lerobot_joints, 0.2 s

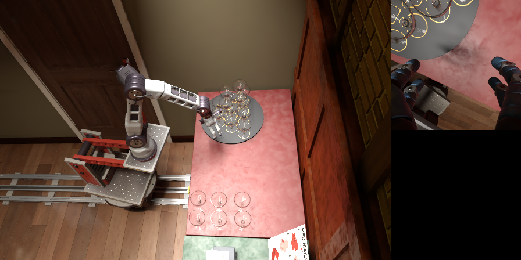R joints -20 10 121 5 42 64, 734 173 200, 10 10 -99, 67 -74 -1, 111, tips 18 -64 147, 18 63 147, -18 64 147, -18 -63 146. Torso joints 312. Base. Camera 1168 -876 1852, -27 50 -82, 95 28 -13
{"j1.pos": -20.4, "j2.pos": 10.0, "j3.pos": 120.6, "j4.pos": 5.2, "j5.pos": 42.1, "j6.pos": 64.4, "grip.pos": 88, "thumb_x.pos": 18.0, "thumb_y.pos": -63.6, "thumb_z.pos": 146.6, "index_x.pos": 18.4, "index_y.pos": 63.4, "index_z.pos": 146.7, "middle_x.pos": -18.4, "middle_y.pos": 64.0, "middle_z.pos": 146.8, "ring_x.pos": -18.4, "ring_y.pos": -63.2, "ring_z.pos": 146.4, "t1.pos": 312.2, "forward.pos": 0.0, "left.pos": 0.0, "turn_left.pos": 0.0}

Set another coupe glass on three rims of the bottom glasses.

{"j1.pos": -14.7, "j2.pos": 8.5, "j3.pos": 124.0, "j4.pos": 3.8, "j5.pos": 40.3, "j6.pos": 69.8, "grip.pos": 88, "thumb_x.pos": 18.0, "thumb_y.pos": -63.7, "thumb_z.pos": 146.6, "index_x.pos": 18.4, "index_y.pos": 63.4, "index_z.pos": 146.7, "middle_x.pos": -18.4, "middle_y.pos": 63.3, "middle_z.pos": 146.0, "ring_x.pos": -18.4, "ring_y.pos": -62.8, "ring_z.pos": 146.8, "t1.pos": 312.2, "forward.pos": 0.0, "left.pos": -0.1, "turn_left.pos": 0.0}
